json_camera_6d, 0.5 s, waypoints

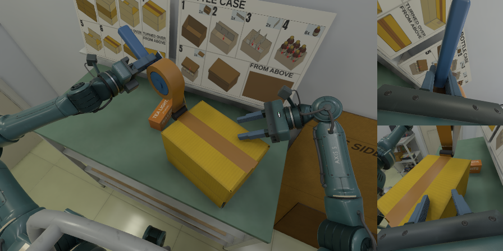R 159 7 569, -86 22 46, 11 -81 58, 50. L -114 -193 564, 69 -59 42, 42 -14 -90, 22. Base. Camera 679, -1 -57 -82
{"right": {"position": [0.159, 0.007, 0.569], "rotation": [-0.496, -0.547, -0.674, 0.105, -0.809, 0.579], "gripper": 0.050}, "left": {"position": [-0.114, -0.193, 0.564], "rotation": [-0.591, -0.791, -0.155, 0.423, -0.141, -0.895], "gripper": 0.022}, "base": [0.000, 0.000, 0.000]}

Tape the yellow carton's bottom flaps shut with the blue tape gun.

{"right": {"position": [0.160, 0.011, 0.576], "rotation": [-0.511, -0.541, -0.668, 0.104, -0.811, 0.576], "gripper": 0.050}, "left": {"position": [-0.117, -0.184, 0.586], "rotation": [-0.613, -0.782, -0.112, 0.395, -0.181, -0.901], "gripper": 0.009}, "base": [0.000, 0.000, 0.000]}
